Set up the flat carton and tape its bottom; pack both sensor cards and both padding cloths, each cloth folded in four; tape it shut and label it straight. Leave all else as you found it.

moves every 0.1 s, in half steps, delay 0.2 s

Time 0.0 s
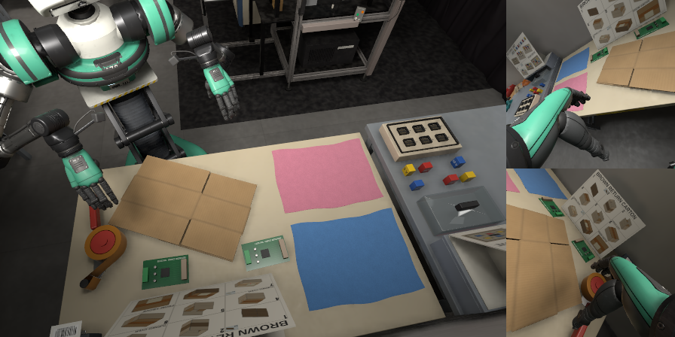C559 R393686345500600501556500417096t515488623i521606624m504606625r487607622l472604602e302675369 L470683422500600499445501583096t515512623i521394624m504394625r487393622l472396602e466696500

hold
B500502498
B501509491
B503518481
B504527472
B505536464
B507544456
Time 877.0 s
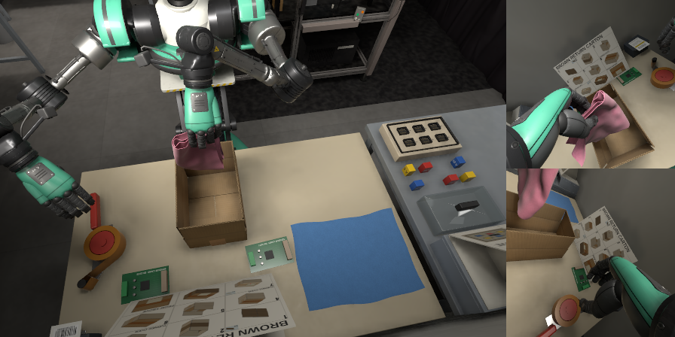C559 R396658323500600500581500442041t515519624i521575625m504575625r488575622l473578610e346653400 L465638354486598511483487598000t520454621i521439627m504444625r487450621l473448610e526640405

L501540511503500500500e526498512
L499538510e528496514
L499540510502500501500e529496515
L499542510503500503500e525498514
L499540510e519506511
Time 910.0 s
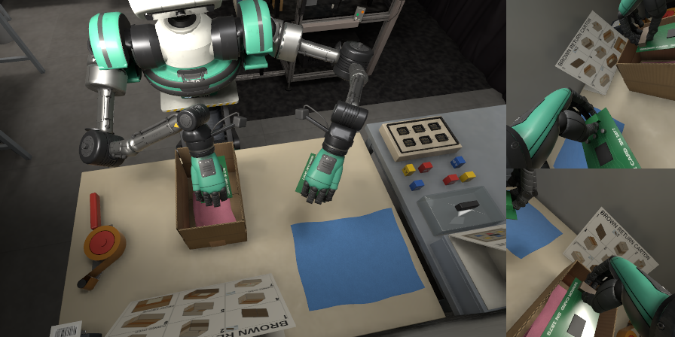C559 R478671332500600500527500404010t516532624i522557626m504557625r488556622l473553609e396664362 L537668334500600500545500589011t515466624i521440625m504440625r487441621l473443609e575644431

Li500514495m500504499r500502500
R500502500
R500514500
R499528502 Lm500505498r501504499
R499546502500502500500
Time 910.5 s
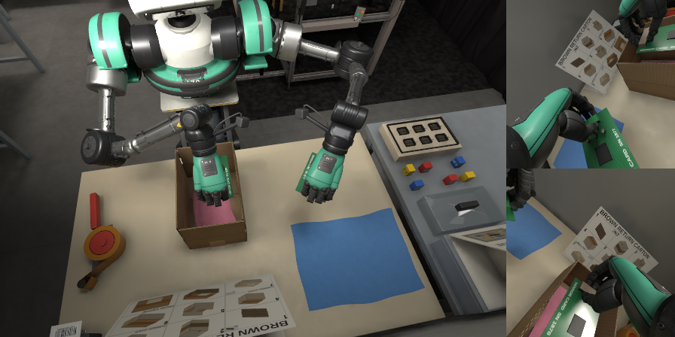C559 R479672332500600500526500403010t516532624i522557626m504557625r488556622l473553609e397664362 L537668334500600500545500589011t515466624i522440625m504439625r487440622l473443609e576644431

R500558500
R500562500500502500500
R502562501500502500500
R502564501e487520512
R502564501500502500500
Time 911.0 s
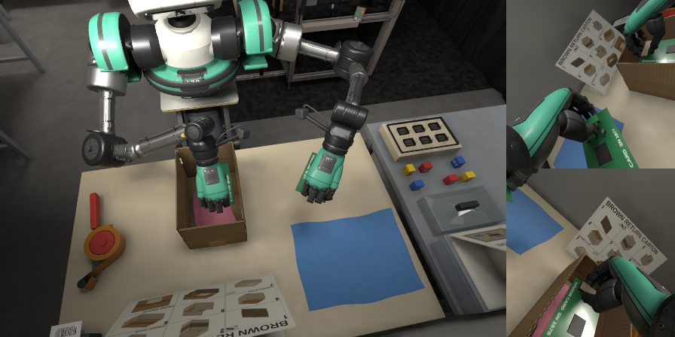C559 R479684332500600500524500403010t516532624i522557626m504557625r488556622l473553609e394669365 L537668334500600500545500589011t515466624i522440625m504439625r488440622l473443609e576644431

R502562501
R503562500500502500500
R504562498
R506562500
R506556500
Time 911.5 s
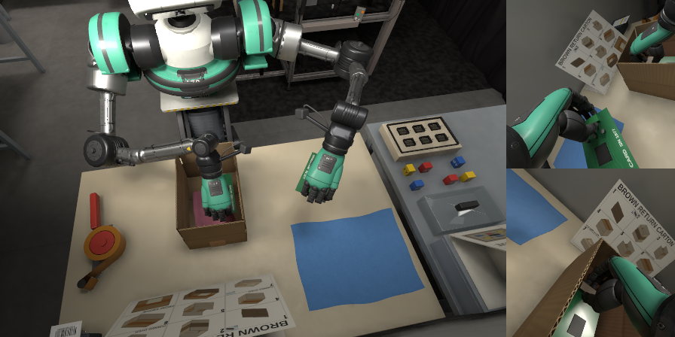C559 R479700333500600500523500403010t516532624i522557626m504557625r488556622l473553609e391675369 L537668334500600500545500589011t515466624i522440625m504439625r488440622l473443609e576644431

R506548500
R506536500
R504526501e500502503 Lt502478492i498514495r500505498
hold
R500502500
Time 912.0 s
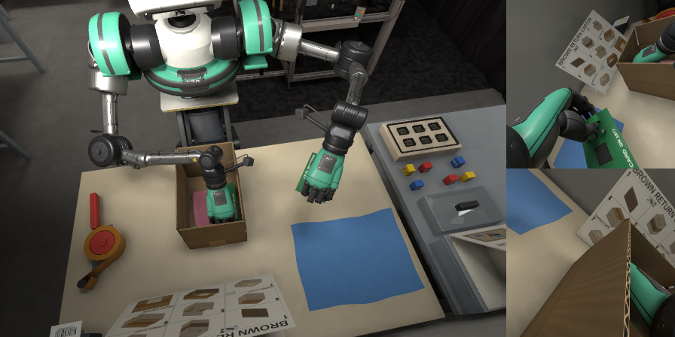C559 R481714332500600500523500403010t516532624i522557626m504557625r488556622l473553609e391680372 L537668334500600500545500589011t515466624i522440625m504439625r488440622l473443609e576644431

hold
Ri498486494m500496499
hold
R500500500
R500502500
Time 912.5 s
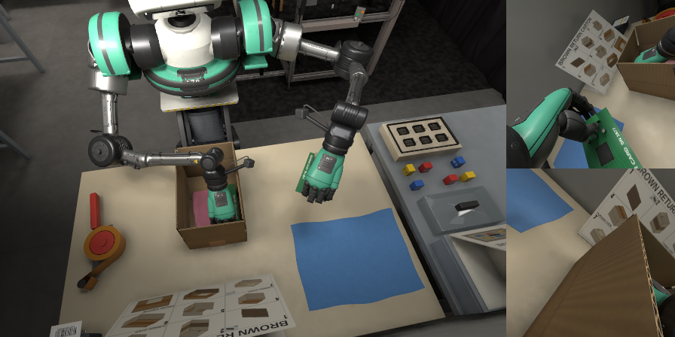C559 R481716332500600500523500403010t516532624i521557625m504557626r488556622l473553609e391680372 L537668334500600500545500589011t515466625i521440626m504440625r487441621l473443609e576644431

R500504500
R500506500
R500506500
R500506500
R500506500
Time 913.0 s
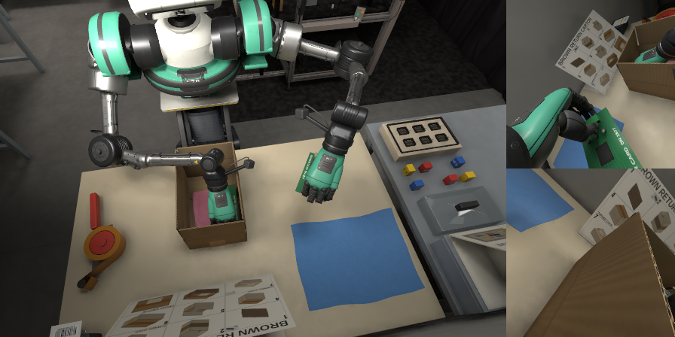C559 R481717332500600500523500403010t515532624i520557625m504557626r488556622l473553609e391680372 L537668334500600500545500589011t515466625i521440626m504440625r487441621l473443609e576644431

R500508500
R500506500
R500506500
R499506502
R499506502 Lt500477491r500502499
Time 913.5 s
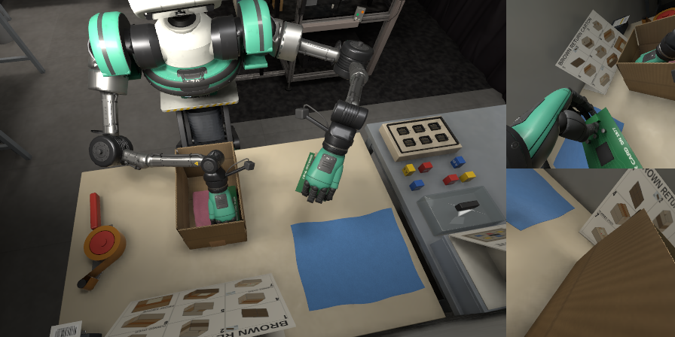C559 R481718332500600499522499403010t515532624i520557625m504557626r488556622l473553609e391680373 L537668334500600500545500589011t515466625i521440626m504440625r487441621l473443609e576644431

hold
hold
hold
R500502503e497490492
R500502503500500500500e491468477
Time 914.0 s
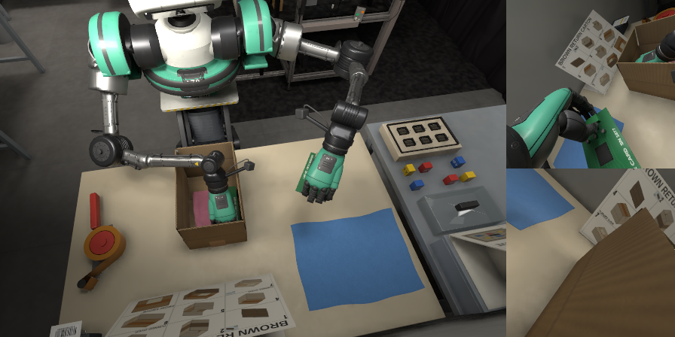C559 R481719332500600499522499403010t515532624i520557625m504557626r488556622l473553609e391681373 L537668334500600500545500589011t515466624i521440626m504440625r487441621l473443609e576644431

Re490450465
Re492444464
Re495442466
R500496500e497444470
Re500462482 L500498500498500499500
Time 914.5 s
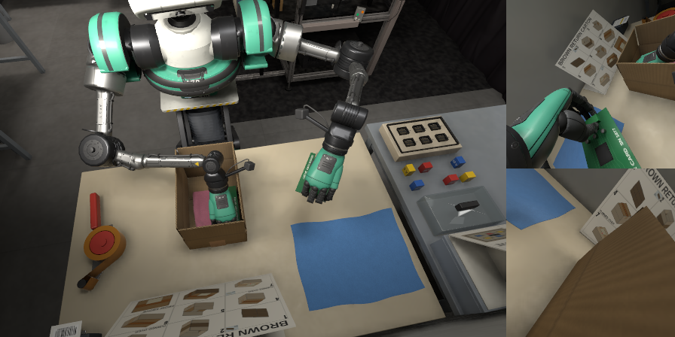C559 R481719332500600499522499403010t515532624i520557625m504557626r488556622l473553609e390672367 L537668334500600500545500589011t515466624i521440626m504440625r487441621l473443609e576644431

hold
hold
hold
R500502500
R500506500t499517494i500490496r500497499
Rt499506499i500496499m500499500r500499500
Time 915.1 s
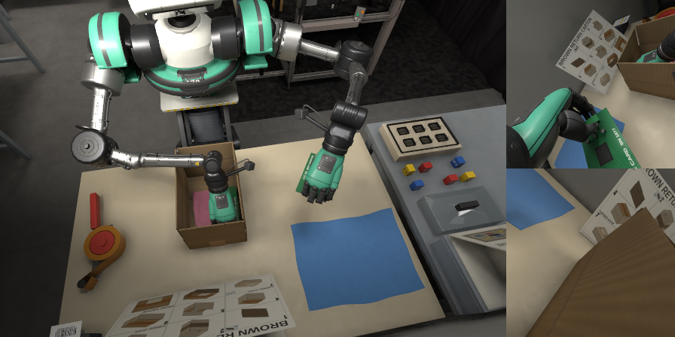C559 R481719332500600499522499403010t515532624i520557625m504557626r488556622l473553609e390665363 L537668334500600499545501589011t515466624i521440626m504440625r487441621l473443609e576644431

Rt500499500i500501500m500501500r500501500l500501500
Rt500499500i500501500m500501500r500501500l500502500
Rt500499500i500502500m500502500r500502500l500503500
Rt500498500i500502500m500503500r500503500l500503500
Rt500495500i500507500m500507500r500507500l500506500
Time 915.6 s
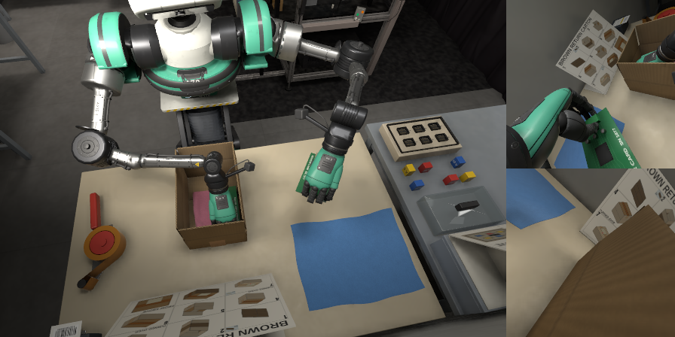C559 R481720332500600499522499403014t515530624i520559626m504558626r488557622l473554609e390665363 L537668334500600499545501589011t515466624i521440626m504440625r487441621l473443609e576644431

Rt500494500i500508500m500509500r500509500l500509500
Rt500497500r500508500l499512500
Rt499500500m500503499l500510500
Rt500501500l500506500
Rt500501500
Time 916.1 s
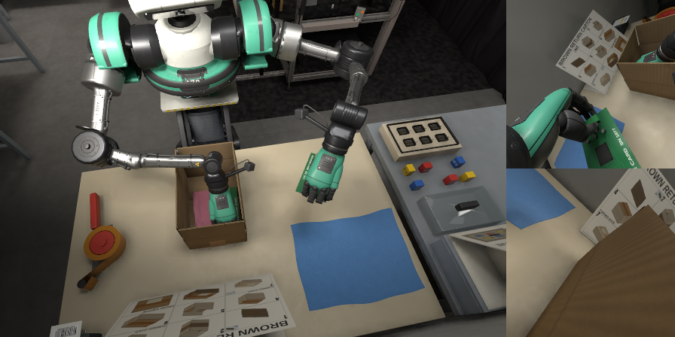C559 R481720332500600499522499403028t515524624i520567626m504567626r488566622l473565609e390665363 L537668334500600499545501589011t515466624i521440626m504440625r487441621l473443609e576644431

hold
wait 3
R499482502
R499464502
R499444504
R499432507e496470489
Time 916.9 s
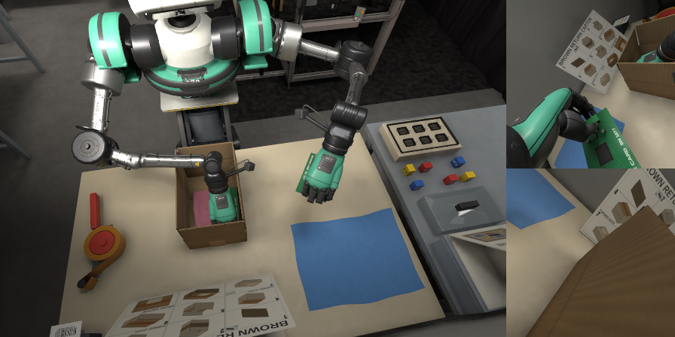C559 R481719332500600499522499403028t515525624i520568626m504568625r488568622l473571609e390665363 L537668334500600499545501589011t515466624i521440626m504440625r487441621l473443609e576644431

R498424509
R496424507
R493424508
R492424506
R492422503e498464490 L499498502500498500500
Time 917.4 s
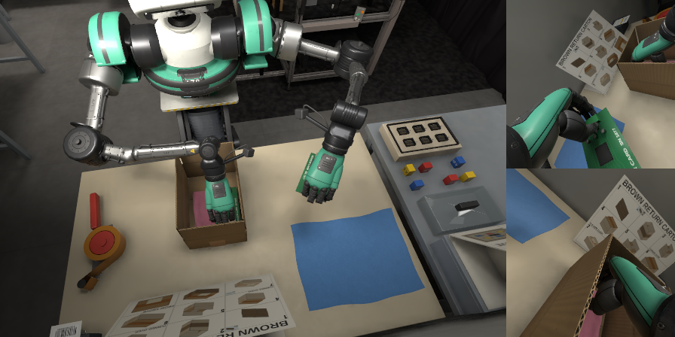C559 R481702334500600499523499403028t515525624i520568626m504568625r488568622l473571609e389658361 L537668334500600499545501589011t515466624i521440626m504440625r487441621l473443609e576644431

R492422501e498462490 L499498502500494500500
R486418498e492462491 L494498500500492500500
R480418499 L493500499500492500500t500478492i499515494m500504499r501503499
R474428496 L489498498500492500500
R471442494t500499500m500501500r500501500l500501500 L486498498500490500500
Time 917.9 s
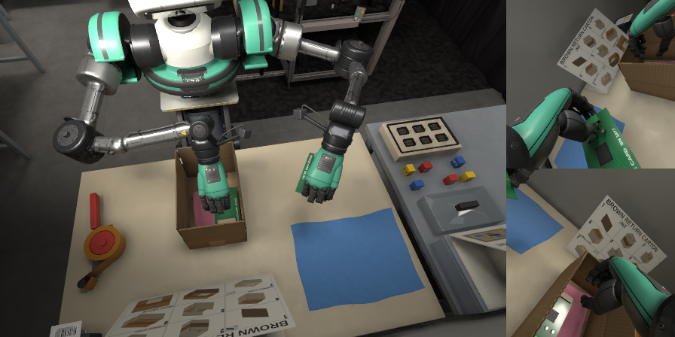C559 R478682334500600499523499403027t515525624i520568626m504568625r488568622l473571609e388650358 L536668334500600499542501591011t515466624i521440626m504440625r487441621l473443609e576644431

R464460490 L477498499501488498500
R456472486500502500500i501501500m500502500r500502500l500501500 L469498497501486498500
R446480477t500499500 L457498494500486500500
R438482470500502500500t500498500i500502500m500502500r500502500l500502500 L446498495500486500500e493500475
R430484465500504500500 L433500495500484500500
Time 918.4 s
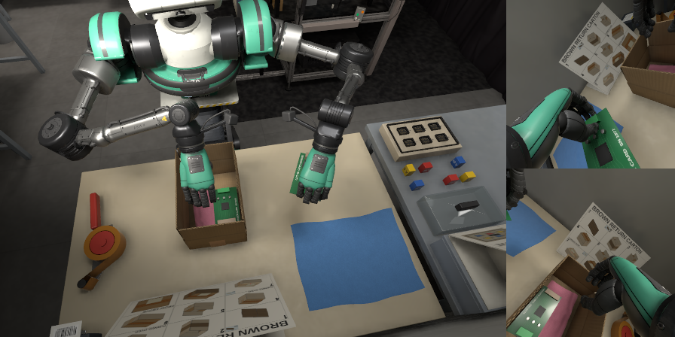C559 R470668332500600499522499402029t515525624i521568626m504569625r488569622l473572609e382645358 L532668334500600500533500594011t514466625i520440625m504440625r488441621l473443609e575644429

R425486461t500498500i500502500r500502500 L426498494500484500500
R422490459502504501500m500501500 L420500494500486500500
R423490457t500498500i500502500m500502500l500502500e439492524 L417498494498486499500
R425492458500502500500m500501500 L416500493500486500500
R429492462500502500500m500501500r500501500 L417500494500486500500
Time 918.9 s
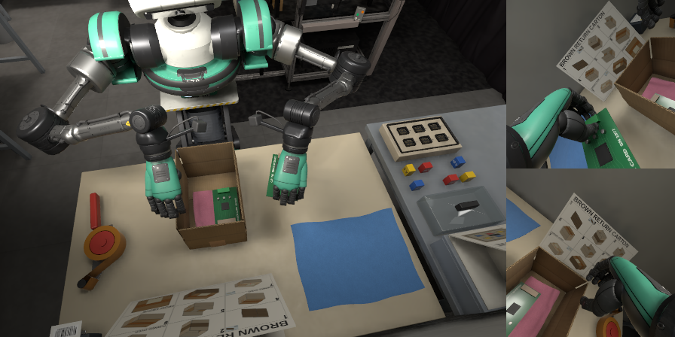C559 R452664323500600499519499402033t515523624i521571626m504571625r488572622l473573609e367644363 L515668332500600500520500598011t514466625i520440625m504440625r488441621l473443609e571646419

R437496466 L422498496500486500500
R441498470500502500500 L426498497500486500500
R446498471 L428500498500488500500e458498445
R447498473t500499500i500501500m500501500r500501500l499501500 L426502497500490500500e454496447
R450498475 L426504497501490498500
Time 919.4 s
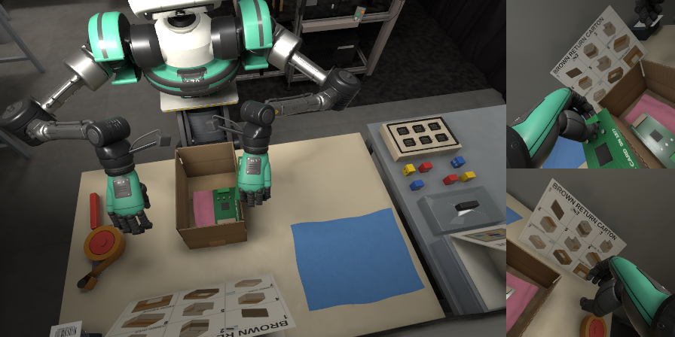C559 R434663313500600500518500402036t515521624i521572626m504573625r488573622l473575609e355643369 L494668331500600500507500600011t514466625i520440625m504440625r488441621l473443609e561649403

R452498476 L425504498500490500500
R452500476 L425504498500490500500
R453500478i500501500m500501500 L425504498500490500500
R460500482t501499500 L430504498500490500500
R466500484 L439504500500492500500
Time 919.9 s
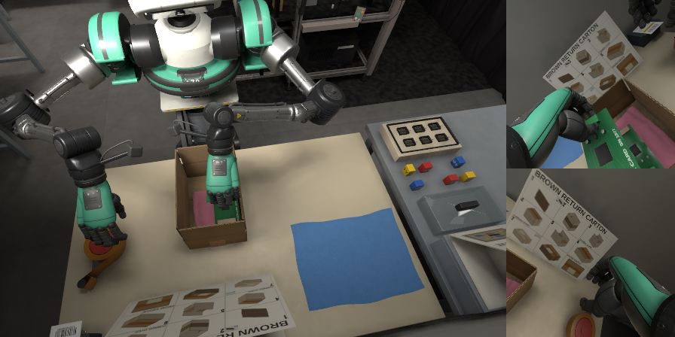C559 R421663307500600500518500402038t514520624i521573626m504573625r488574622l472576609e348643375 L475669331500600500497500600011t514466625i520440625m504440625r488441621l473443609e548649390

R476498487 L455504500500494500500
R485498493 L469502499e473494485
R493498496 L484500500e488492492
hold
hold
